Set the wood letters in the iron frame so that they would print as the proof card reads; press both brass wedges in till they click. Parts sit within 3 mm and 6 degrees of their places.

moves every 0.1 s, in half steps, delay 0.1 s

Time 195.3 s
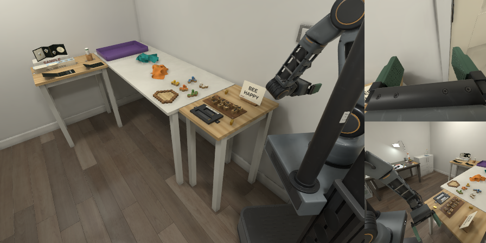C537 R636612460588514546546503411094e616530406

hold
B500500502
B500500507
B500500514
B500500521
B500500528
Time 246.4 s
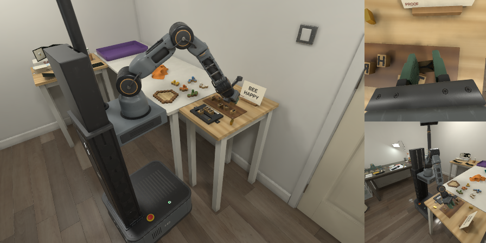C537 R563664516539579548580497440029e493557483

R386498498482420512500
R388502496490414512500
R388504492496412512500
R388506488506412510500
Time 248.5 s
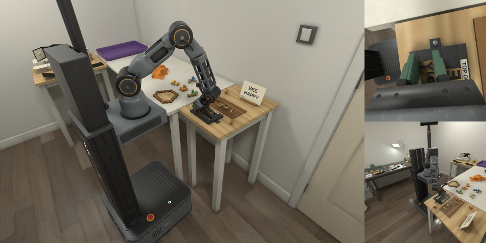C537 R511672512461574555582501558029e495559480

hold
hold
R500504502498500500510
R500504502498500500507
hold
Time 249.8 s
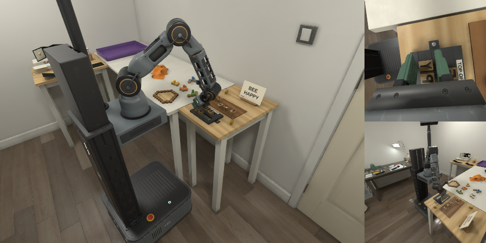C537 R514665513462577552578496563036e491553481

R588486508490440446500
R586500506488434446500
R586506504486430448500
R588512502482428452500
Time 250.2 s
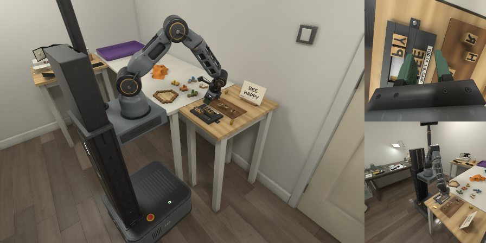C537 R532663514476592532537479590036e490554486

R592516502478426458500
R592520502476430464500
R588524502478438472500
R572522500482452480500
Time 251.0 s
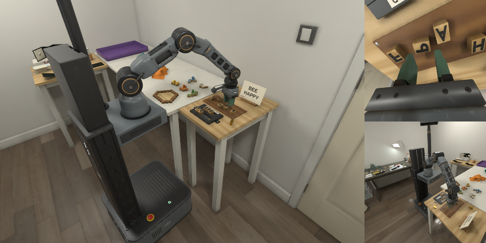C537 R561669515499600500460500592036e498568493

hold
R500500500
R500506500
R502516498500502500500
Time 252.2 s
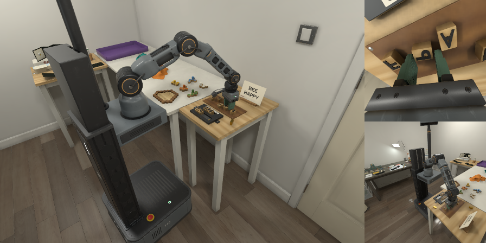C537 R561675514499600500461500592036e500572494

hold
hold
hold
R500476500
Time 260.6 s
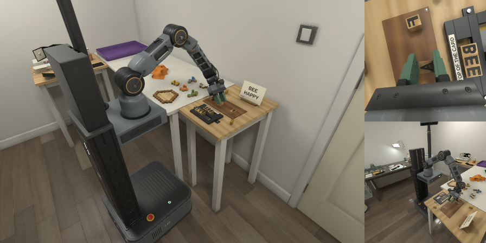C537 R548665514534576445415499448029e486563510

R424484430500494500500
R422494426500494500500
R428504430498494502500
R436508440498496502500
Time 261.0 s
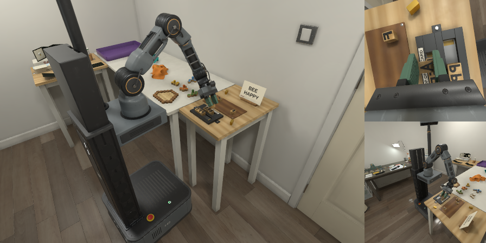C537 R532663499536576446417499444029e480551503

R452510458
R470508472500500500500
R486506486
hold
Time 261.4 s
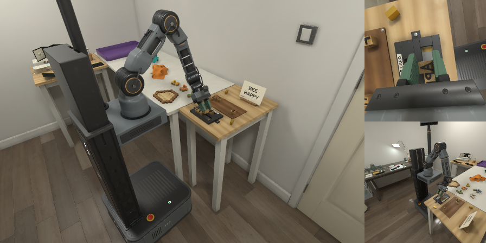C537 R525665492536576446418499443029e479549501

hold
hold
R500512500500498500500
R502524500500496500500
R502526500
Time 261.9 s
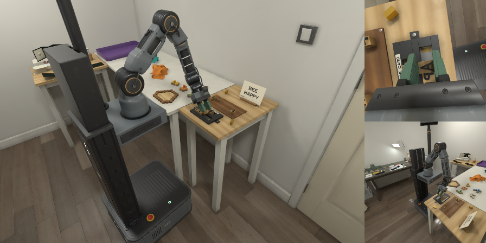C537 R525667492537576447418499442029e480551502

R500522502
R498518502
R498514504
R498510502
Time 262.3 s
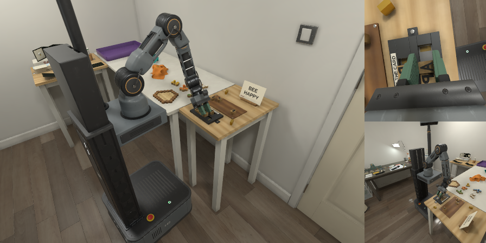C537 R525671492537576447419499442029e482554504

R498506502
R498504502
hold
R500500500
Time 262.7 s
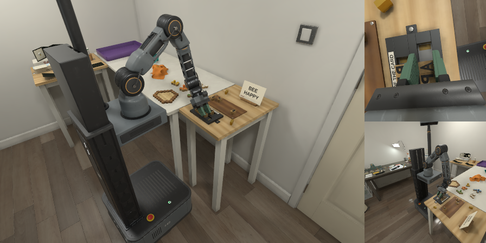C537 R524672493537576447419499442029e483554504

hold
R500500500500500500510
R500500500500500500507
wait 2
R500496500
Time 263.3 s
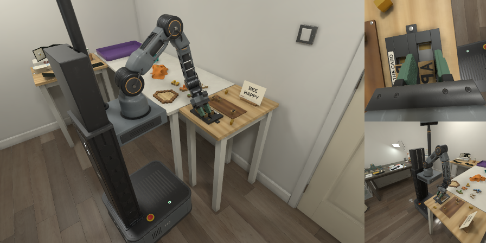C537 R524672493537576447419499442039e483554504

R502474502
R506450508500500500504
R526446538
R548458572500502500500
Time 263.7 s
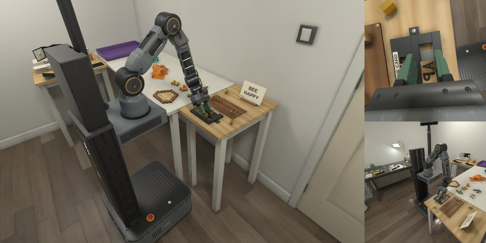C537 R525666494537576447419499442036e479550503

R562474594
R564488596498504500500
R566502596
R566510596500502498500
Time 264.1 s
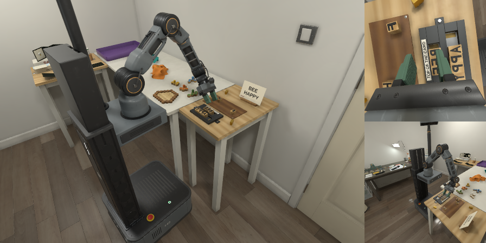C537 R538661513536576445418498443040e481557511

R560518586
R552522576500502498500
R538522554
R524516534
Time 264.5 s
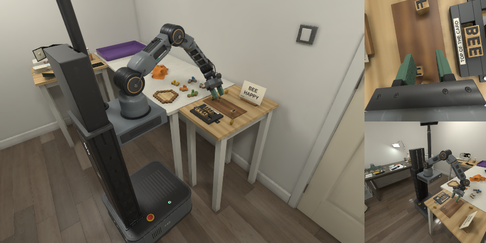C537 R550665531536575445417499445040e486571518

R510508514
R504502504
hold
hold
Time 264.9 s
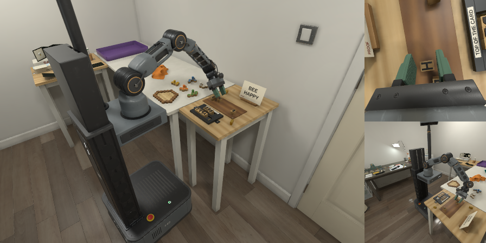C537 R553666534536575445417499445040e486574519

R500510500500500498500
R500520500
R500524500
R502520500500500498460
R500514500
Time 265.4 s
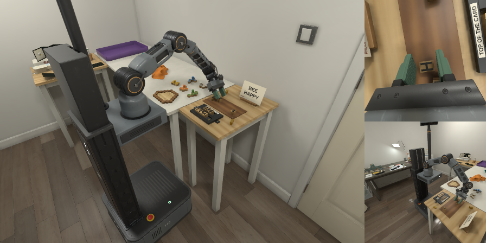C537 R553670534537575445417500445040e487577520

R500510500
hold
hold
hold
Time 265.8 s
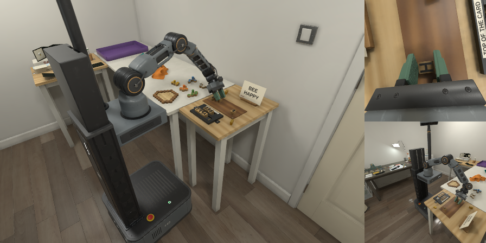C537 R553672534537575445417500445029e487577520

hold
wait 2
R500474498
R494450490
R476452454
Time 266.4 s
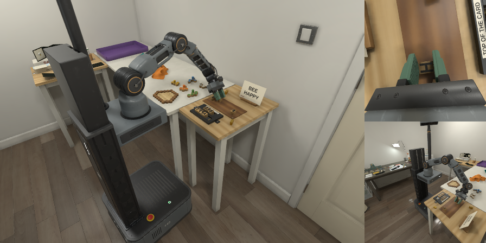C537 R553668533537575445417501444029e486573519

R458472416
R448488396498498502500
R444494394
R444500394498498502500
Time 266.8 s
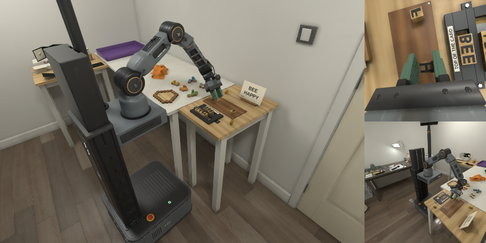C537 R544663516538575445418500443029e483558510

R446504394500498502500
R450506402500498502500
R454508414
R466508438
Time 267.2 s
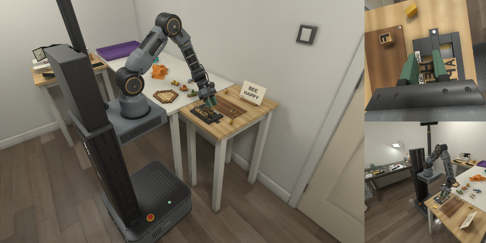C537 R532664495538575446418499442029e481550501

R478508460498498500500
R490504480
hold
hold
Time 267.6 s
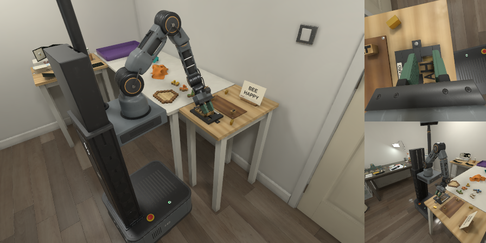C537 R528665488538575446419499441029e481549499

hold
R500512502500502502500
R502524502
R502526502
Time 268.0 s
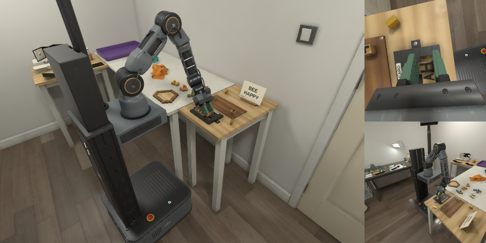C537 R528667488537575445418498442029e482551500

R500522500
R498518502
R498516502
R498510504
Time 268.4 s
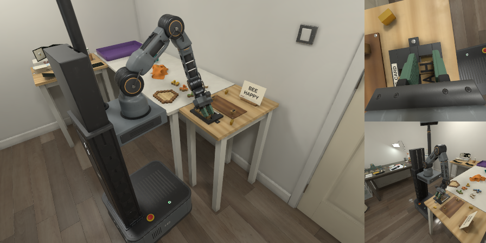C537 R528671488537575445418498442029e485554501

R498506502502500500500
hold
hold
R500500500500500500510
R500500500500500500507
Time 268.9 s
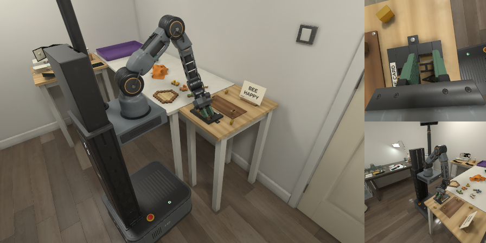C537 R528672488537576446418499442029e485555502

hold
hold
R500496502
R500476504
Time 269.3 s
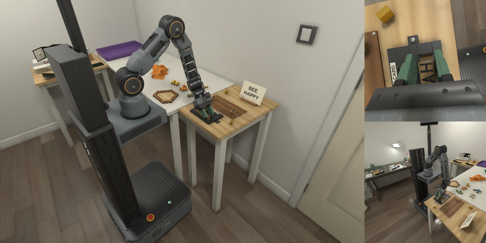C537 R528672489537576446418499442036e485555501

R506456510500500500504
R524454540500496500500
R542466574500492500500
R554480594500488500500
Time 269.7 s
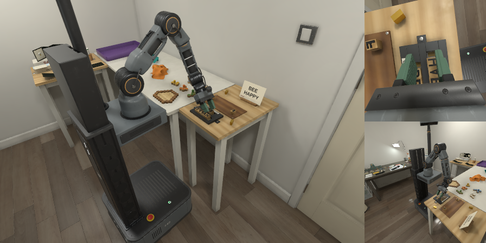C537 R532664497539576447420499440040e481551502

R556488598500486500500
R556494596500484498500
R556498596500482498500
R556500596500482498500
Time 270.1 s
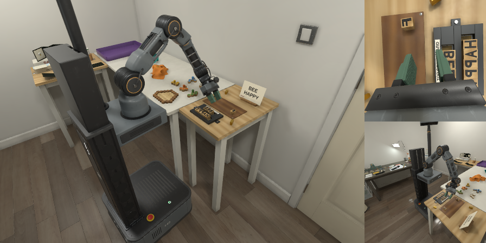C537 R544662517545575451427499431040e482557510

R556502598500482498500
R556504598500482498500
R556506598500480498500
R556510596500482498500
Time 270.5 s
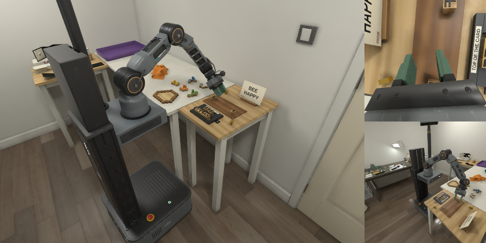C537 R556663538551575457437499423040e484569518

R554514594500484496500
R550516586500486496500
R544516576500488498500
R534514556500492498500
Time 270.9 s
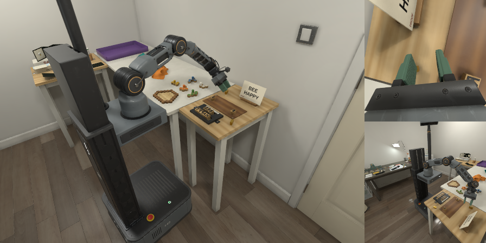C537 R567666556556574462445500417040e487586524

R522512536500494498500
R510506516
hold
hold
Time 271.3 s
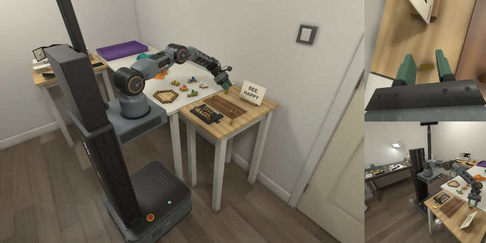C537 R570668561558573464447500415040e487593526

hold
R502510500
R502520502
R502524500
R500520500500500500460
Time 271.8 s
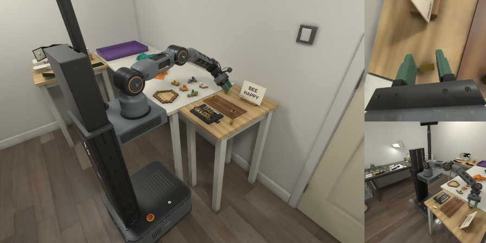C537 R570671561558573464447500415040e488596526

R500514500
R500510500
hold
R500502500
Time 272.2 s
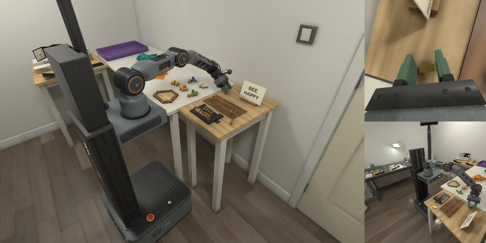C537 R570673561558573464447500415030e488598526

hold
hold
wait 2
R500474500
R498452494
